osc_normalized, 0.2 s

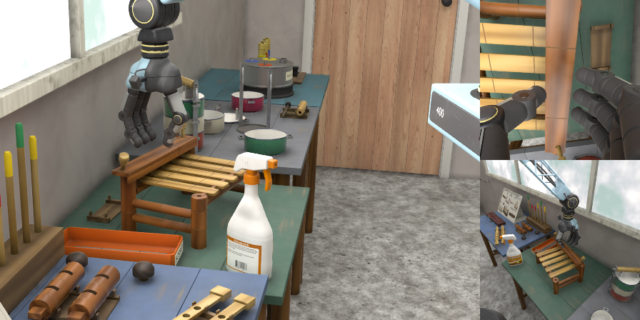R 690 -382 189, 0 0 -100, 87 -50 0, 35, tips 0 -30 176, 30 28 178, 0 28 178, -30 28 179. Camera 698 1229 654, -12 -94 -31, -99 11 3

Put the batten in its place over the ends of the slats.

[-0.001, -0.005, -0.062, 0.000, 0.000, 0.000, 0.54, 0.000, 0.000, 0.000, 0.000, 0.000, 0.000, 0.000, 0.000, 0.000, 0.000, 0.000, 0.000]
